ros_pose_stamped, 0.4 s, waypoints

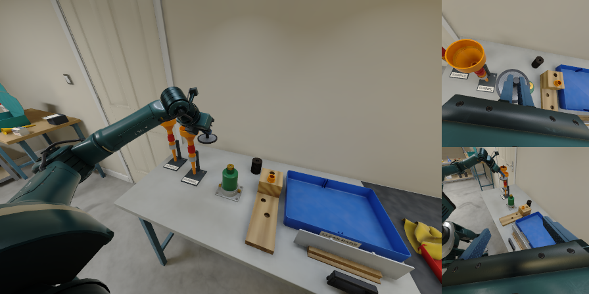R 355 -355 517, 40 78 -48, 91 -31 26, 110. L 562 321 341, 71 0 -71, 0 -100 0, 11. Base. Head 26 32. Camera 110 39 599, 76 37 -53, 44 -90 0
right_pose: {position: {x: 0.3554, y: -0.3545, z: 0.5172}, orientation: {x: -0.659, y: -0.550, z: -0.472, w: 0.199}}
right_gripper: {position: 0.1100}
left_pose: {position: {x: 0.5621, y: 0.3205, z: 0.3410}, orientation: {x: -0.924, y: -0.001, z: -0.383, w: 0.001}}
left_gripper: {position: 0.0111}
base: {forward: 0.0000, left: 0.0000, turn_left: 0.000}
head: {pan: 0.453, tilt: 0.559}

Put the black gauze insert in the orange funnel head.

right_pose: {position: {x: 0.3556, y: -0.3546, z: 0.5171}, orientation: {x: -0.659, y: -0.550, z: -0.472, w: 0.199}}
left_pose: {position: {x: 0.6025, y: 0.4193, z: 0.3638}, orientation: {x: -0.920, y: -0.079, z: -0.383, w: 0.034}}
left_gripper: {position: 0.0001}
